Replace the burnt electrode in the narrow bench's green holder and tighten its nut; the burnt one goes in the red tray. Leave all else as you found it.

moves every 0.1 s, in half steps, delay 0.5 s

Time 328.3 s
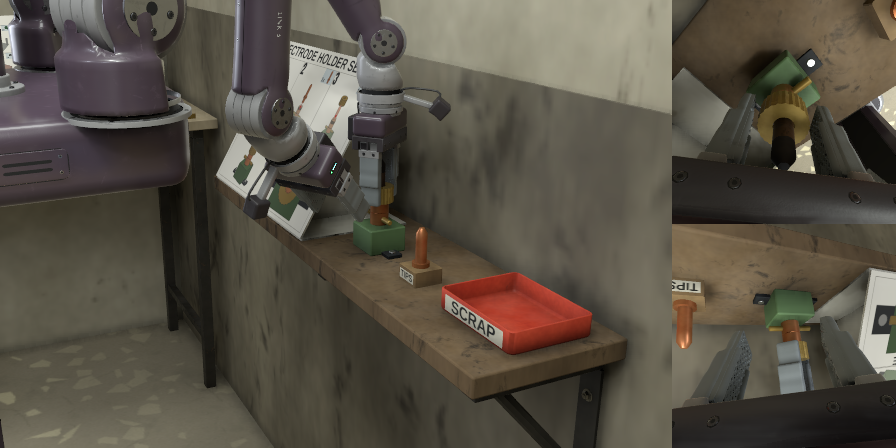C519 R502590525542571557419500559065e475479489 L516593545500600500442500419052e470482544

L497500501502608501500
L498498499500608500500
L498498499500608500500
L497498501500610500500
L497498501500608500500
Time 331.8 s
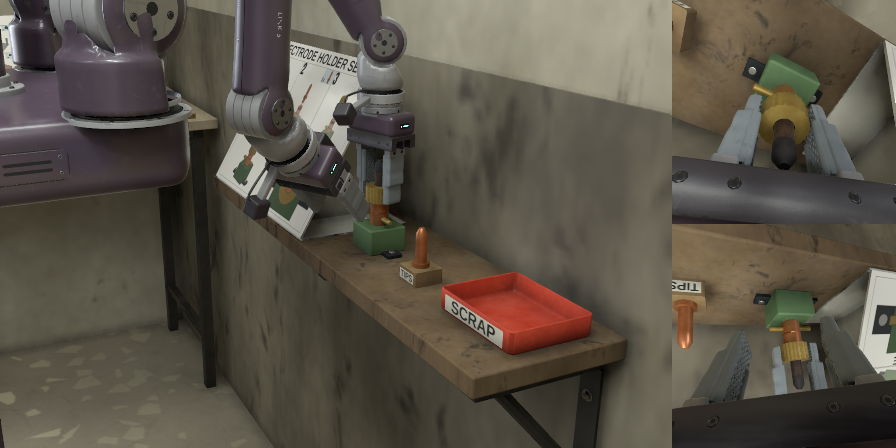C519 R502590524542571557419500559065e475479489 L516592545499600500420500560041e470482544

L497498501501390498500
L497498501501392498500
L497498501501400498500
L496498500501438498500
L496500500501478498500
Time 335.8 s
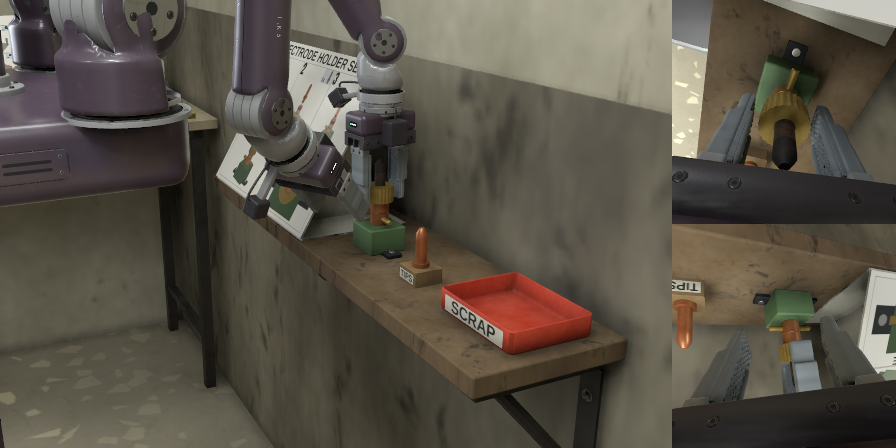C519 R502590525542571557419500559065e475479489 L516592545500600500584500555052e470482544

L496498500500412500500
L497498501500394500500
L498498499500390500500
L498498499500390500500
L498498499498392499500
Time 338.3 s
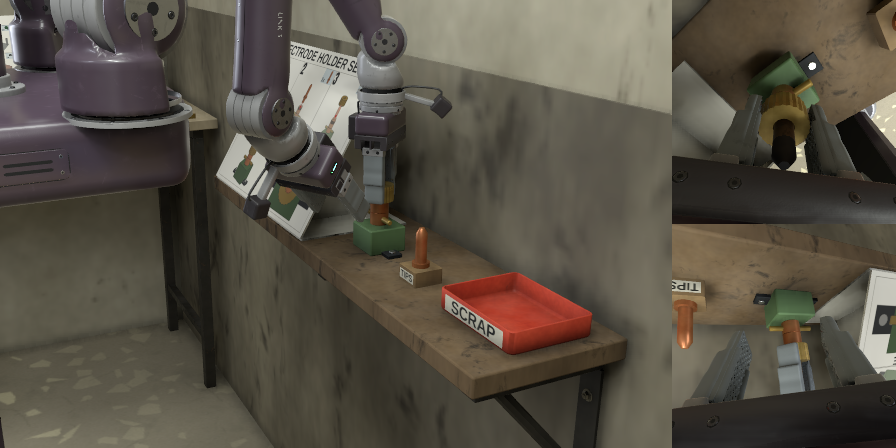C519 R502590524541571557419500559065e475479489 L516592545500600500464500407041e470482544

L500498500500526500500
L499498502501570498500
L497498501501598498500
L497498498502608501500
L498498499502610501500
L497500501500610500500
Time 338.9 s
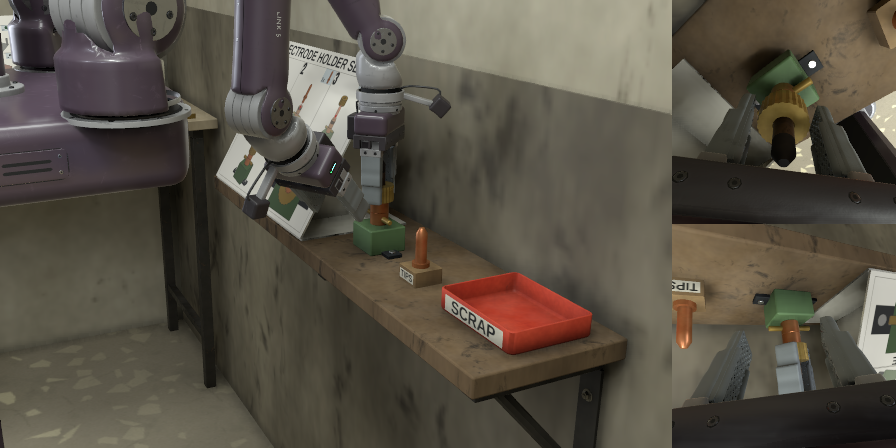C519 R502590525542571557419500559065e475479489 L516592545500600499461499408052e470482544

L497500501500610500500
L497498501500608500500
L498498499500608500500
L498498499500608500500
L498498499500608500500
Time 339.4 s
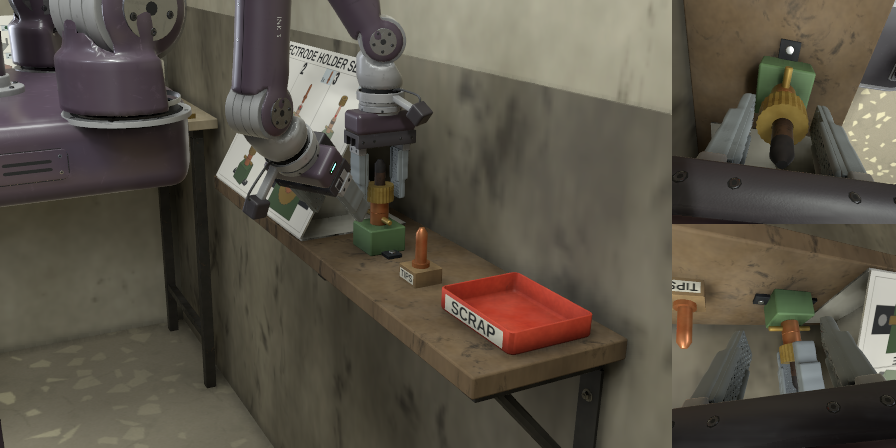C519 R502590524542571557419500559065e475479489 L516592545500600500402500478052e470482544

L497498501502608501500
L497498501502608501500
L498498499500608500500
L498498499500608500500
L497498501500608500500
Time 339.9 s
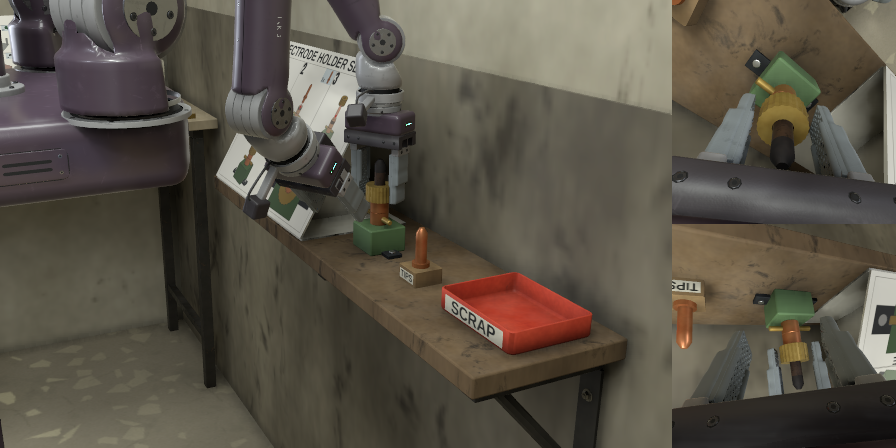C519 R502590525542571557419500559065e475479489 L516592545500600500432500573052e470482544

L497498501500608500500
L497498501502608501500
L498498499502584501500
L498500499500540500500
hold
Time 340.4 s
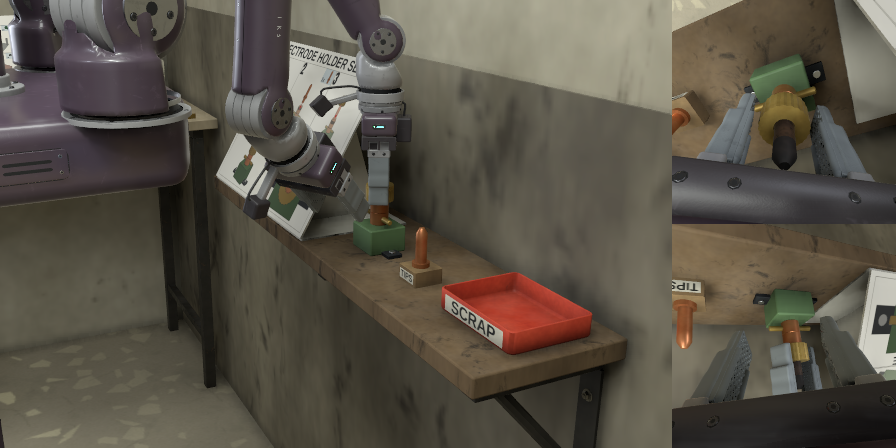C519 R502590525542571557419500559065e475479489 L516592544500600500529500596052e470482544

hold
hold
L498498499500500500460
L498498499500500500460
L498498499500500500460
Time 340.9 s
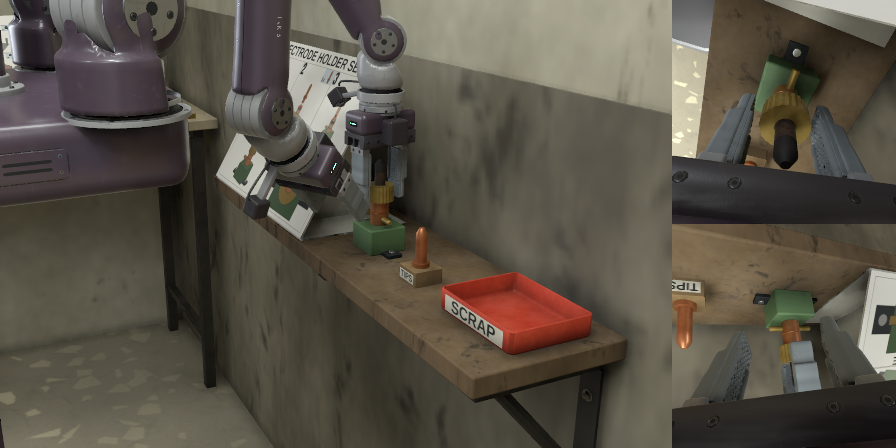C519 R502590524542571557419500559065e475479489 L516592545500600500584500554052e470482544

L497498501500500500490
L497498501500474500490
L497498501500430500490
L497498501500402500500
L497498501500394500500
L497498501500390500500
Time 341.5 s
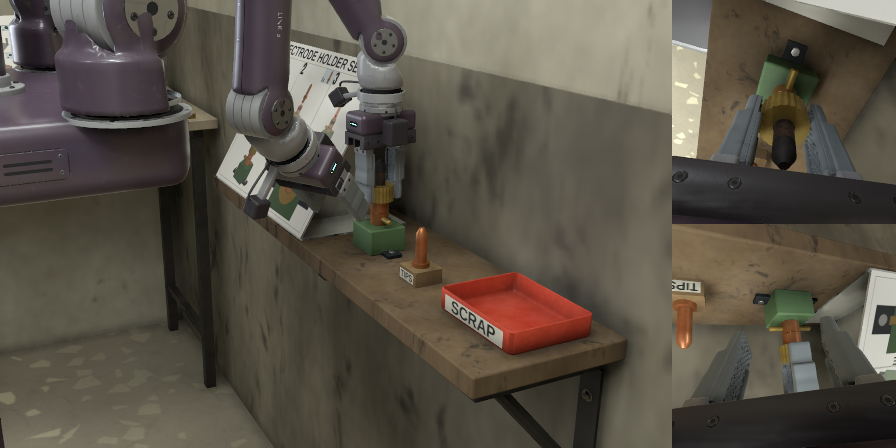C519 R502590525542571557419500559065e475479489 L516592545500600500584500555041e470482544

L497498501500390500500
L497498501500392500500
L497498501500392500500
L497498501501390498500
L497498501501392498500
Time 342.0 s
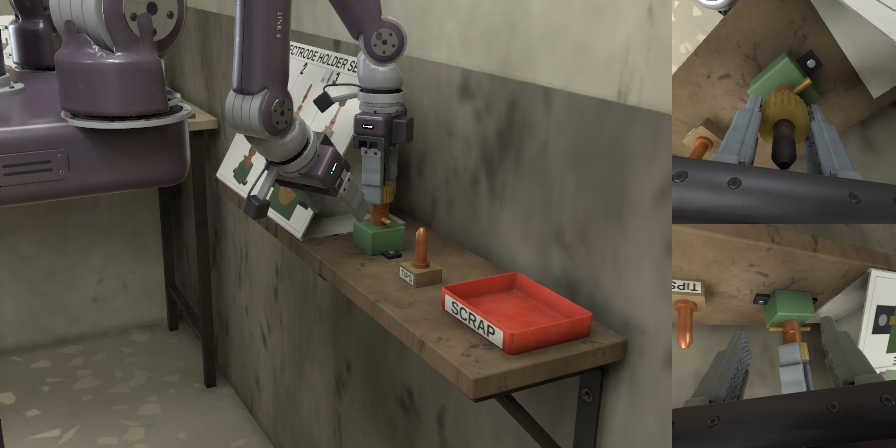C519 R502590524542571557419500559065e475479489 L516592545500600500523500597041e470482544

L497498501500392500500
L497498501500392500500
L497498501500390500500
L497498501500392500500
L497498501500392500500
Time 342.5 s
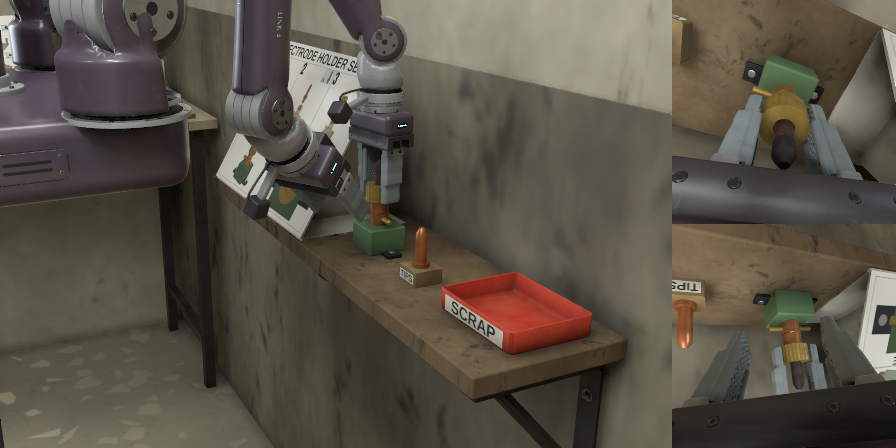C519 R502590524542571557419500559065e475479489 L516592545500600500427500568041e470482544

L497498501500390500500
L497498501500392500500
L497498501500392500500
L497498501501416498500
L497498501501460498500
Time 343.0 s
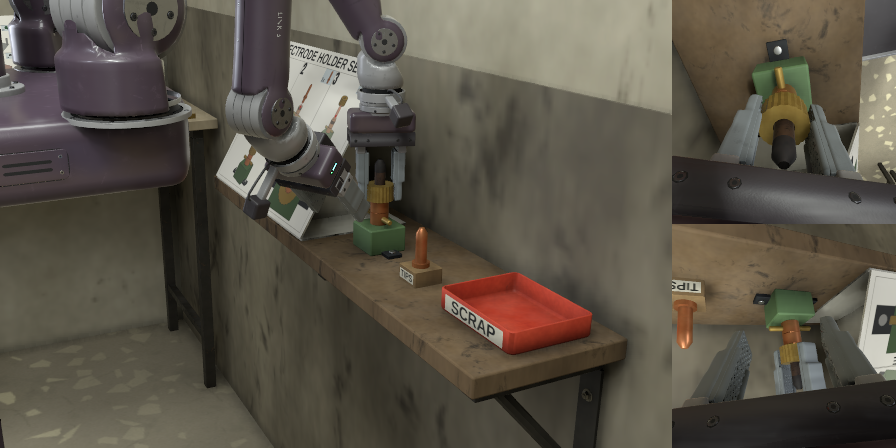C519 R502590524542571557419500559065e475479489 L516592545500600500404500471041e470482544

hold
hold
L497498501500500500512
hold
hold
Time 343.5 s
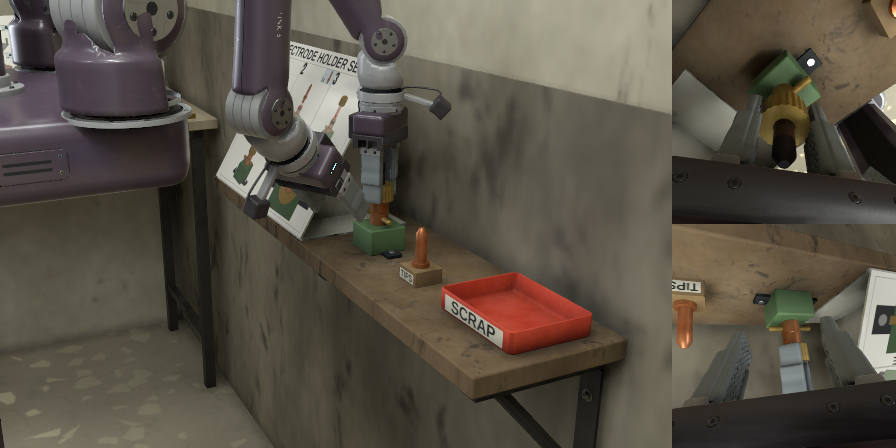C519 R502590524542571557419500559065e475479489 L516592545500600500462500407041e470482544

L498498499
L498498499501508498500
L498498499501548498500
L498498499500588500500
L497498501500606500500
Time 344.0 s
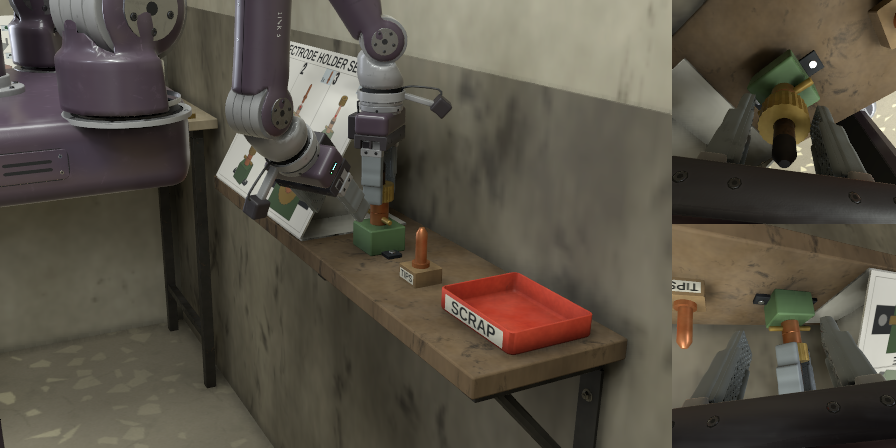C519 R502590525542571557419500559065e475479489 L516592545499600500464500407053e470482544

L497498501500608500500
L497498501500608500500
L498498499500608500500
L498498499500608500500
L498498499500610500500
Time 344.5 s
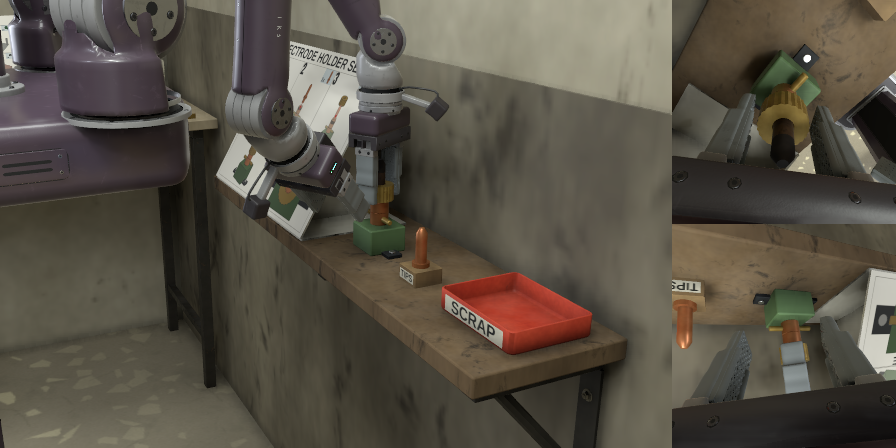C519 R502590525542571557419500559065e475479489 L516592545500600500427500432053e470482544

L497498501500608500500
L497498501502608501500
L497498501502608501500
L498498499500608500500
L498498499500608500500
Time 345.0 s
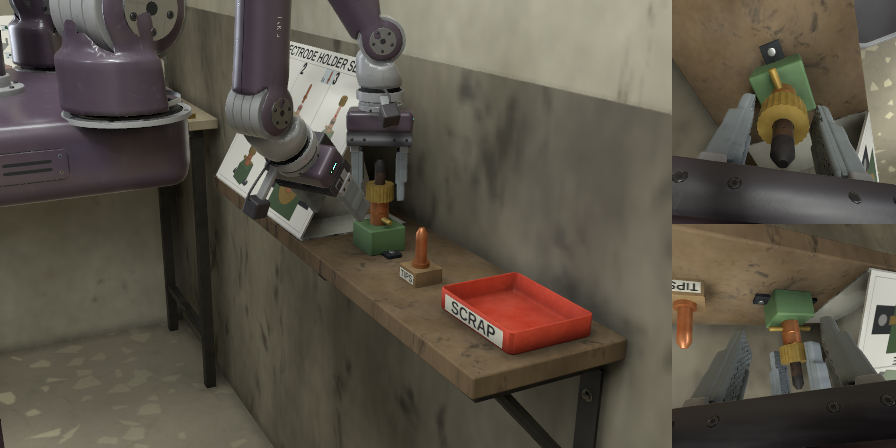C519 R502590525542571557419500559065e475479489 L516592545500600500404500529053e470482544

L497498501500608500500
L497500501500610500500
L498500499502610501500
L498498499502610501500
L498498499500600500500
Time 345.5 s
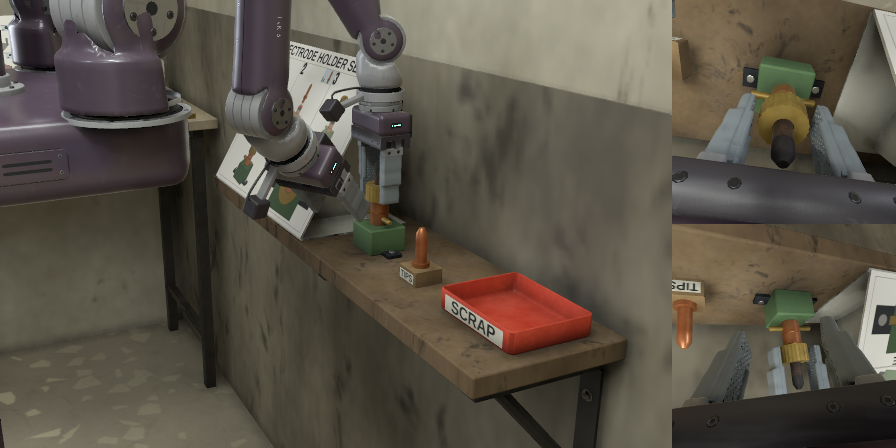C519 R502590525542571557419500559065e475479489 L516592545500600500477500597053e470482544

L497498501500562500500
L497498501500520500500
hold
hold
L498498499501500498460
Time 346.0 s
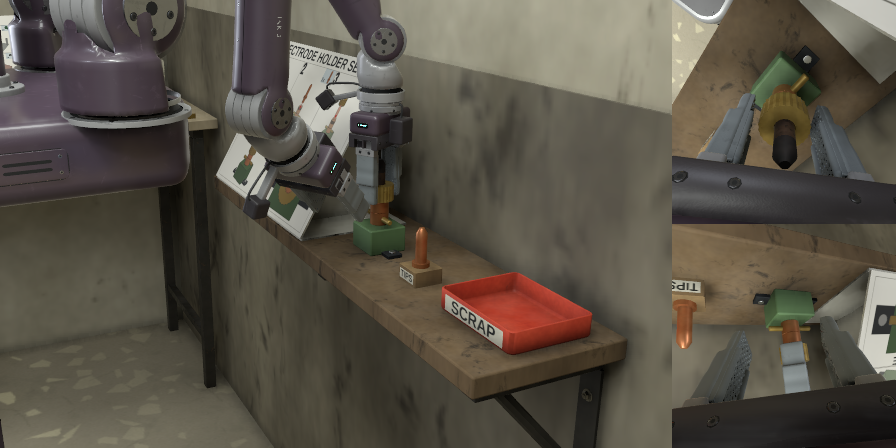C519 R502590525542571557419500559065e475479489 L516592545500600500573500569053e470482544

L498498499501500498460
L497498501500500500460
hold
L497498501500492500500
L497498501500452500500
